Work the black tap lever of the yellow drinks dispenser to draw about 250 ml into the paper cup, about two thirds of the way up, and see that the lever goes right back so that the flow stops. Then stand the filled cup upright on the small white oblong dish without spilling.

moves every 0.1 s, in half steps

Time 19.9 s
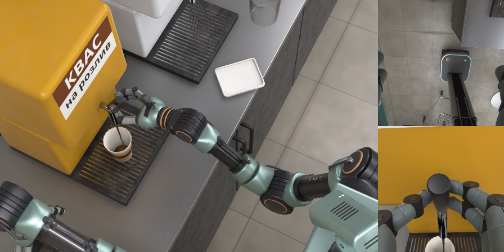C563 R425879459413521545546499589015t500482645i512514646m488514647e537907400 L396836351500600500547500588126t500575645i512426647m488426647e463804315

R505500497504500507500
hold
hold
hold
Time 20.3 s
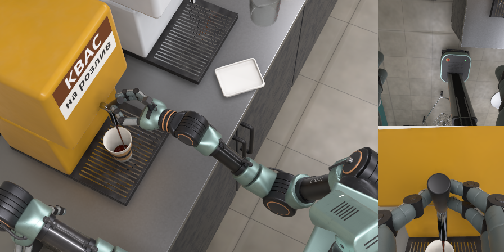C563 R426879459413518545546498589015t500482645i512514646m488514647e538908400 L396836351500600500547500588126t500575645i512426647m488426647e463804315

hold
hold
hold
hold
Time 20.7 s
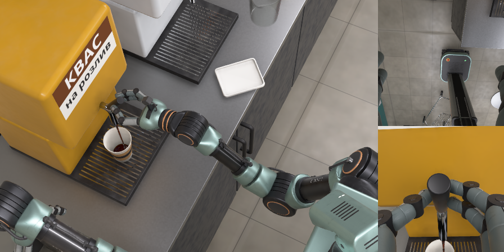C563 R426879459413518545546498589015t500482645i512514646m488514647e538908400 L396836351500600500547500588126t500575645i512426647m488426647e463804315

hold
hold
hold
hold
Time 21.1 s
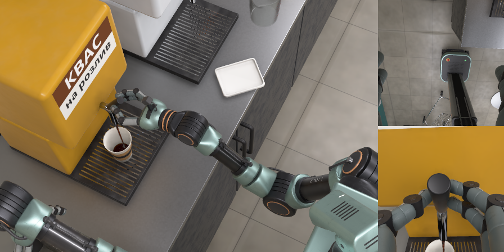C563 R426879459413518545546498589015t500482645i512514646m488514647e538908400 L396836351500600500547500588126t500575645i512426647m488426647e463804315

hold
hold
hold
hold
